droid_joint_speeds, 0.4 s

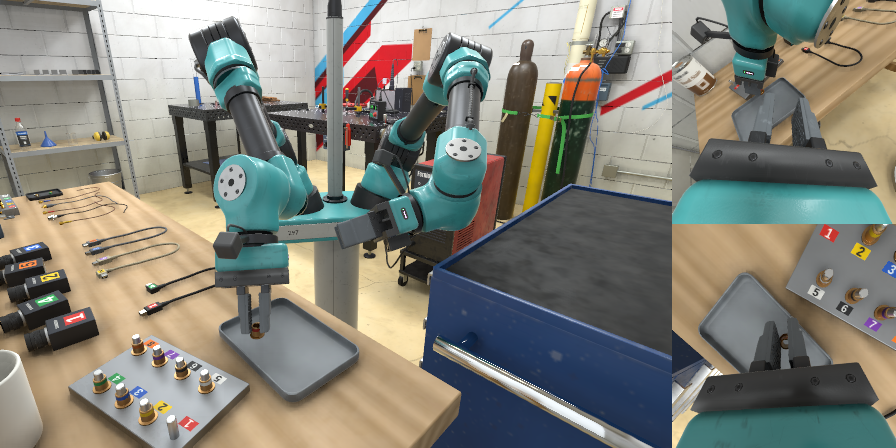R joints -2 47 90 -63 22 -126, 820 -254 936, 53 -2 -85, -4 -100 0, 13. L joints -14 55 71 71 56 33, 711 -109 1009, 9 -97 -23, -87 3 -49, 25. Camera 1264 -221 1250, -92 16 -37, 17 99 0

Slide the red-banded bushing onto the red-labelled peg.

[0.03, 0.33, -0.97, 0.71, 0.50, -0.63, 1.00, 0.00, 0.00, 0.00, 0.00, 0.00, 0.00, 0.74]
